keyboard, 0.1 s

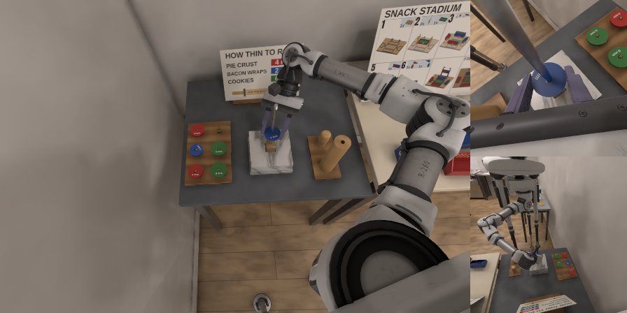R 65 646 377, -29 70 -65, -91 0 41, 48. Camera 809, -7 90 42, 100 8 0

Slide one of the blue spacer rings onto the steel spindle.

> f15 x3
